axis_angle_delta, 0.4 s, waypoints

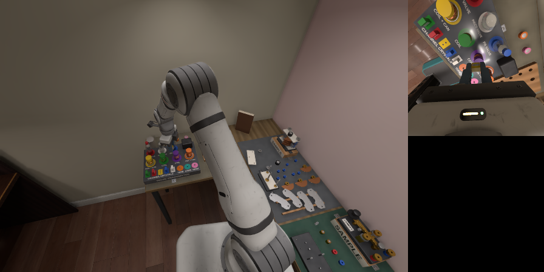R 568 251 856, 0 -1 -100, 95 -31 0, 19. Base. Camera 3 141 1528, 68 -8 -73, -11 -99 0

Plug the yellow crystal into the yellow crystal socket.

position: -6.5 5.9 -2.3; rotation: 0.02 0.00 1.00 20.2; gripper: 0.0
base: 0.0 0.0 0.0
